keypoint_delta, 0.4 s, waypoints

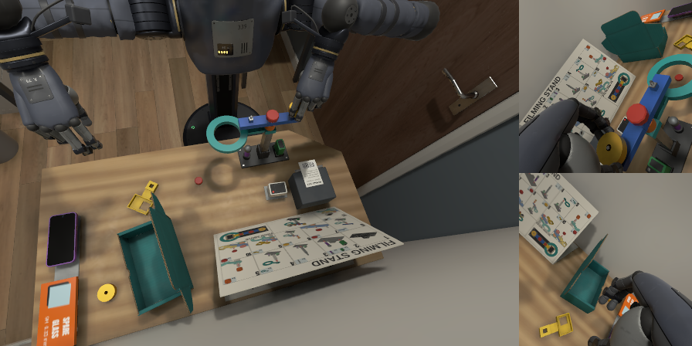R -288 454 248, 0 100 0, 40 0 -92, 44, tips 15 17 124, 24 76 125, 6 76 126, -10 40 66, -21 39 59. L 166 513 393, 1 100 -3, 30 3 95, 35, tips 15 -18 124, 24 -68 126, 6 -68 125, -10 -42 56, -22 -41 51. Base. Camera 784, 11 92 36, 99 -12 0

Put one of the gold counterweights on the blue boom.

R500500500502500496498500504t500500500i500501500r500500499l501500499 L500509500495500485504501514t502479496i498512497m500508497r500500500l501501501
